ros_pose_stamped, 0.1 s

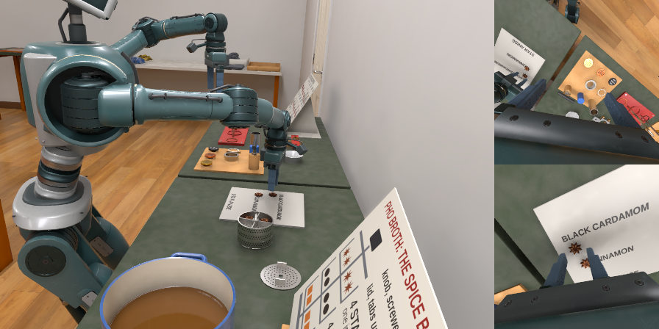R 553 -15 50, -1 0 -100, -57 -82 1, 38. L 424 240 310, 0 0 -100, 0 100 0, 110. Base. Camera 100 -1020 531, 32 88 -36, 95 -32 4
right_pose: {position: {x: 0.5525, y: -0.0153, z: 0.0497}, orientation: {x: 0.954, y: -0.300, z: -0.004, w: 0.003}}
right_gripper: {position: 0.0379}
left_pose: {position: {x: 0.4243, y: 0.2401, z: 0.3103}, orientation: {x: 0.000, y: -1.000, z: 0.000, w: 0.000}}
left_gripper: {position: 0.1100}
base: {forward: 0.0000, left: 0.0000, turn_left: 0.000}

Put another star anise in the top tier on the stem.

right_pose: {position: {x: 0.5545, y: -0.0162, z: 0.0417}, orientation: {x: 0.955, y: -0.296, z: 0.000, w: 0.001}}
